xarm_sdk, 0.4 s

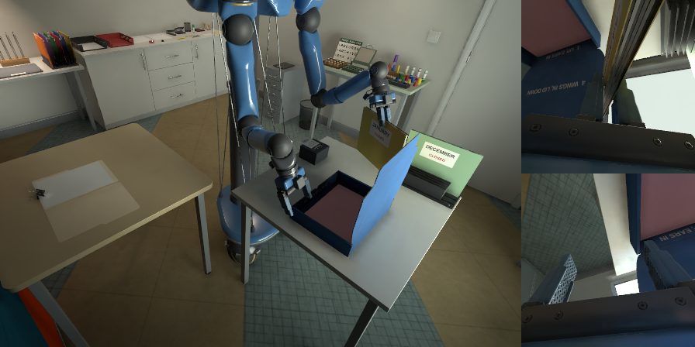R 578 -379 205, 34 17 -92, -1 98 18, 90. L 578 189 317, 51 -22 -83, 50 86 8, 16. Base. Camera 965 -986 856, -55 58 -60, 70 71 5
right.set_servo_cartesian([577.8, -379.3, 205.2, 169.1, 19.7, 176.8])
right.set_gripper_position(811)
left.set_servo_cartesian([577.8, 188.9, 316.7, 174.6, 33.1, 146.7])
left.set_gripper_position(146)
base.move(0.0, 0.0, 0.0)

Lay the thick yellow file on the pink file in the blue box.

right.set_servo_cartesian([578.0, -379.7, 204.8, 169.1, 19.7, 176.8])
left.set_servo_cartesian([591.5, 71.4, 316.8, 170.1, 33.3, 122.0])
left.set_gripper_position(3)
base.move(-0.1, 0.0, 0.0)
